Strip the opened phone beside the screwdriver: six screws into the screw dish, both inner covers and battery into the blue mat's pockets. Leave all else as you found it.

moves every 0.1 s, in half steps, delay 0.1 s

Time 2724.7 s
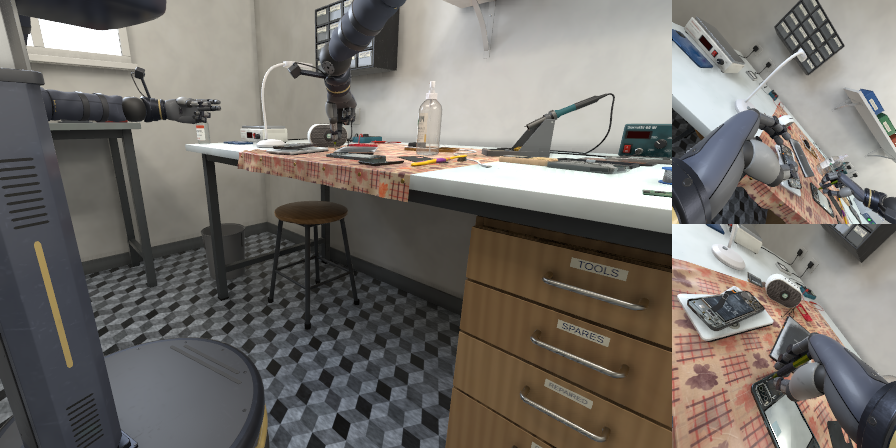C517 R498508497501599516512484598009t515535624i524561626m506557625r490543556l478542551e527432398 L403486529597500475475500403035t515478624i524428625m506428625r490460566l478461559e312483448

Ri500505499m500508500r500498504l501499503
Rm500505500r500499503l501498505
Rr500499506l500499503
Rr500499505l500500503
R501514498r500499505l500500502
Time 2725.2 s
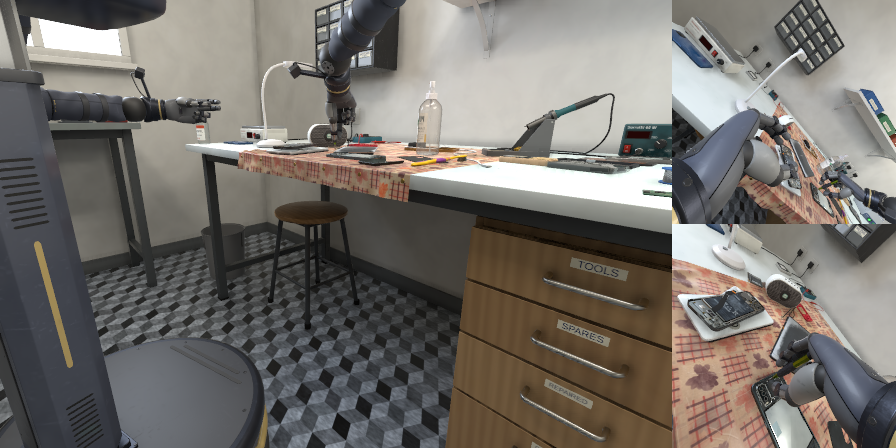C517 R498508497501599516512484598023t515528624i524566625m506566625r490541562l478540556e527432398 L403486529597500475475500403035t515478624i524428625m506428625r490460566l478461559e312483448

R501512498r500500502
R501512498497510501500r500500502l500500501
R500510500497526501500r500500501l500500501
R497510501498546499500
R497510501498564499500l501499501
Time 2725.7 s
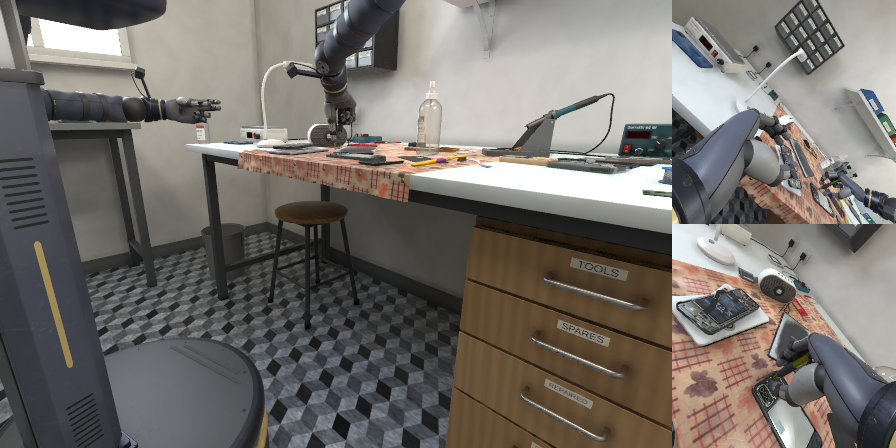C517 R498508497503599515525485596023t515528624i524566625m506566625r490540566l478540558e527434399 L403486529597500475475500403035t515478624i524428625m506428625r490460566l478461559e312483448

R497510501497572501500e472544546
R497510501497576501500e467540559
R497510501498576499500l500499501e461542565
R497510501498576499500e454542568
R499510502498576499500e448538569
